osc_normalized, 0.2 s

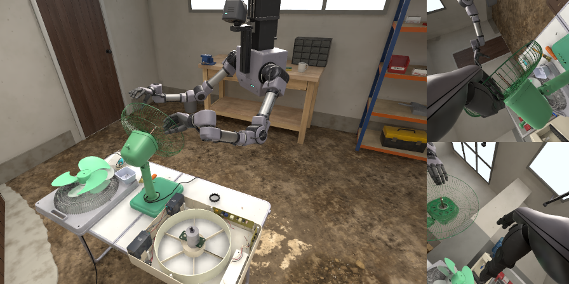R 722 -236 430, 70 52 -50, 26 46 85, 96, tips 15 -12 123, 26 105 124, 5 106 125, -16 106 122, -40 102 103. L 677 248 454, 92 -18 -34, 23 97 9, 0, tips 15 -38 124, 21 -53 124, 5 -53 124, -11 -52 121, -31 -61 109. Base. Camera 895 1256 1021, -35 -77 -53, -90 43 -3

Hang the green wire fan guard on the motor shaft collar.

[0.000, 0.000, 0.000, 0.000, 0.000, 0.000, -1.00, 0.000, 0.000, 0.000, 0.000, 0.000, 0.000, 0.000, 0.000, 0.000, 0.000, 0.000, 0.000, 0.000, 0.000, 0.000, 0.031, 0.024, -0.011, 0.000, 0.000, 0.000, 1.00, 0.000, 0.000, 0.000, 0.000, 0.000, 0.000, 0.000, 0.000, 0.000, 0.000, 0.000, 0.000, 0.000, 0.000, 0.000, 0.000, 0.000, 0.000]
